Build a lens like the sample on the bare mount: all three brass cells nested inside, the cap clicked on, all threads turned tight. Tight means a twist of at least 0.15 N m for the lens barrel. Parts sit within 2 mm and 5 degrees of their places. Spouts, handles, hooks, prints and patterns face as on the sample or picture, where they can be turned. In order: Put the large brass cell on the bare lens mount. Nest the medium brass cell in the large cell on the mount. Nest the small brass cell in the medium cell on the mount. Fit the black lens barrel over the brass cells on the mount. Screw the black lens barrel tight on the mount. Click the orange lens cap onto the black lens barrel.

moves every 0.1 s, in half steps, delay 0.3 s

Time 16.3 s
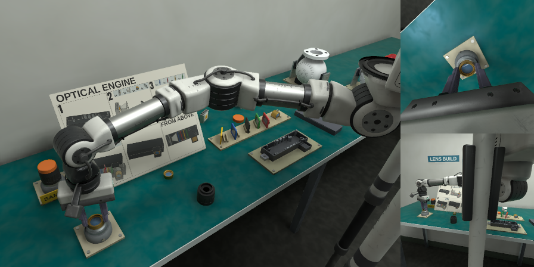C537 R443652358500600500405500470043e518584408

hold
R500486500500502500500
R503472505500504500500
R518468524500504500500
R535474547500504500500
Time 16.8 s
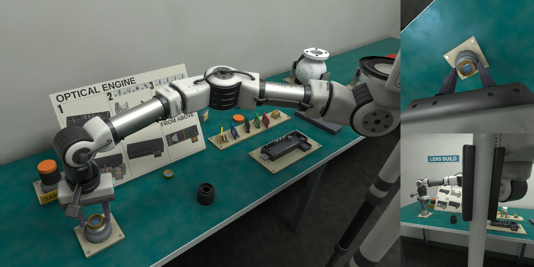C537 R444650358500600500404500470047e518583409

R549488567500504500500
R558504578500504500500
R563516584500504500500
R564518585500506500500
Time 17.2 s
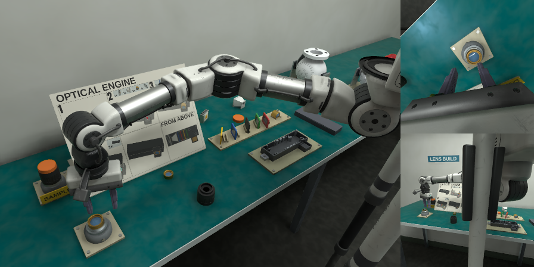C537 R450646367500600500404500473047e521579422

R564518585
R563518584499504498500
R563518584501506497500
R564518581
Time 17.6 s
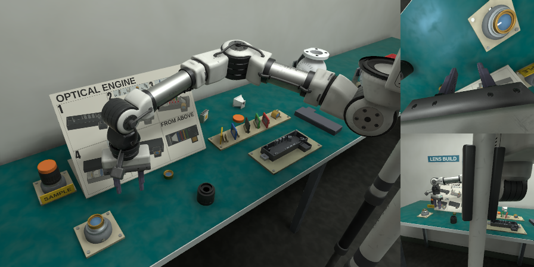C537 R464649385499600500403499476047e532578444

R559518577500504500500
R552520567500504500500
R536524548499504498500
R521524529499504498500
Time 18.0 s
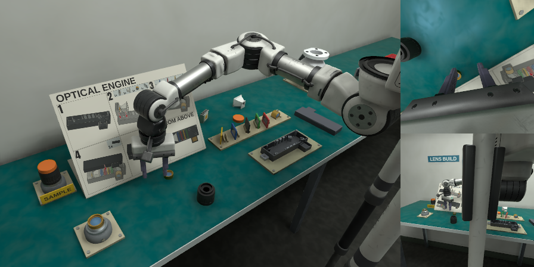C537 R478653403499600500402499480047e546577460

R510518513
R503510505
R500506500
hold
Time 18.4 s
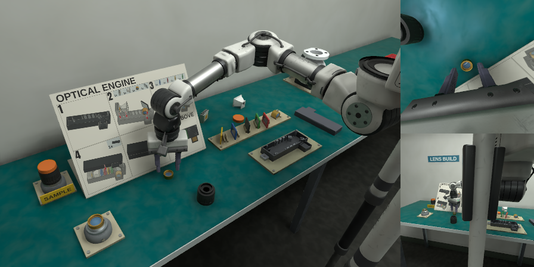C537 R484658410500600499402500482047e553579465

hold
hold
R499512498
R497522499
R498522501
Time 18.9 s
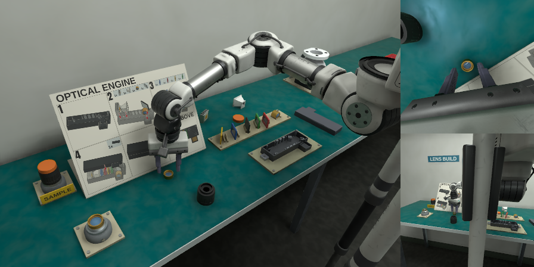C537 R484658410500600500402500482047e552579465

R500514500
R502508499
hold
R500500500
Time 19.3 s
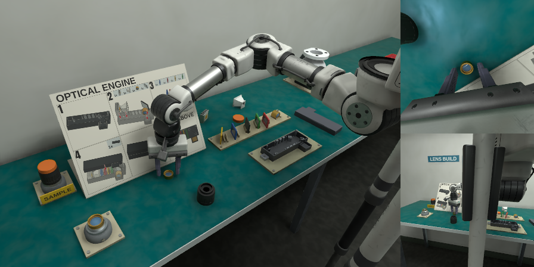C537 R484662410500600500402500482047e552581465

R500498500500500500478
hold
R500500500
hold
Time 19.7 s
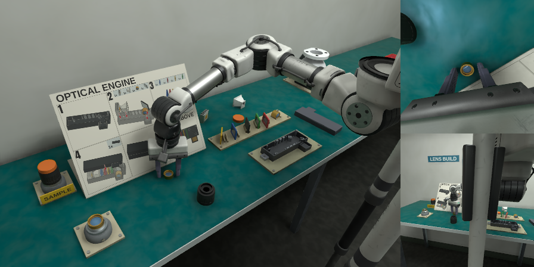C537 R484663410500600500402500482047e552582465

hold
hold
hold
R500500500500500500495
